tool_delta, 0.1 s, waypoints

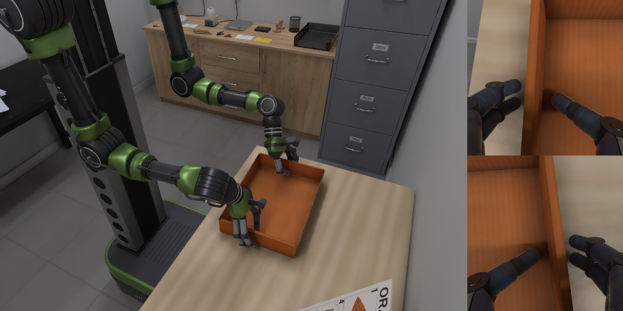R 33 769 558, 34 90 -27, -45 -10 -89, 34, tips 0 -15 141, 12 36 146, -12 36 147. L 170 771 828, 43 90 -11, -45 11 -89, 35, tips 0 16 141, 12 -36 147, -12 -36 147. Base. Camera 1595, -2 64 76, 100 4 0

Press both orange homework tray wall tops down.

R514500471500502499519t500479505i500501500m500501500 L514500470500502500518t500520504i500499500m500499500 B500500500
